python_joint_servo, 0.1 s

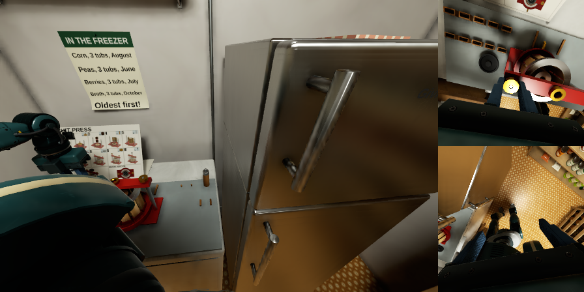R joints 150 45 -99 108 -38 108 -106, 282 -176 516, 0 1 -100, -9 -100 0, 110. L joints 80 130 -86 103 -84 84 -165, 126 633 213, 0 0 -100, 67 -74 0, 29. Torso joints 488. Base. Head 34 34. Camera 103 50 586, 69 47 -55, 56 -83 0
right.servo_j([2.620, 0.783, -1.722, 1.883, -0.659, 1.887, -1.850])
right.gripper.move(0.110)
left.servo_j([1.390, 2.274, -1.504, 1.803, -1.475, 1.472, -2.881])
left.gripper.move(0.029)
torso.move(0.488)
base.move(0.000, 0.000, 0.000)
head.move(0.595, 0.586)

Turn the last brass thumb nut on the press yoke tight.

right.servo_j([2.620, 0.784, -1.722, 1.885, -0.660, 1.887, -1.850])
left.servo_j([1.389, 2.275, -1.497, 1.803, -1.473, 1.477, -2.880])
left.gripper.move(0.039)
head.move(0.593, 0.586)
